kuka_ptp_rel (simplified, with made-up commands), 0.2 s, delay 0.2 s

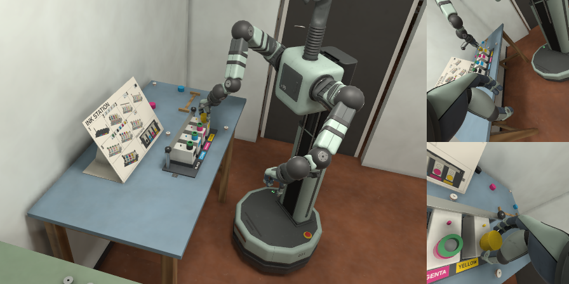R joints 128 -10 31 104 61 -27 86, 452 -169 943, 0 0 -100, 8 -100 0, 48, tips 13 9 105, 20 70 106, 6 69 106, -8 35 50. L joints 137 44 -16 73 -35 -73 -98, 454 429 1011, 0 0 -100, 0 100 0, 39, tips 13 -14 105, 20 -65 105, 5 -65 105, -8 -34 56. Torso joints 759. Base. Camera 1070 1144 1864, -37 -72 -59, -91 41 7

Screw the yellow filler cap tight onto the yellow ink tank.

R: PTP_REL {A1 3.00, A2 4.20, A3 -2.79, A4 8.59, A5 -7.79, A6 17.34, A7 -17.19}
R: GRIP(48.0)
R: SET_ring({ring_x 0.0, ring_y -0.1, ring_z 1.2})
L: GRIP(38.2)
